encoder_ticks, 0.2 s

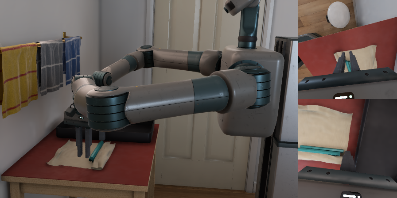R joints 92 32 -104 99 89 -77 -113, 613 -148 31, 0 0 -100, 0 -100 0, 0. L joints 85 33 -89 102 86 -82 -26, 614 117 63, 4 -12 -99, 100 -7 5, 18. Torso joints 628. Base. Camera 272 1220 539, 10 -97 -23, -99 -11 3
3093,2408,868,3174,3065,1168,763,0,3015,2429,1033,3206,3022,1119,1752,18,628,0,0,2048

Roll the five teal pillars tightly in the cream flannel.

3079,2406,863,3170,3051,1179,764,0,3019,2431,1029,3239,3040,1103,1825,18,627,0,0,2048
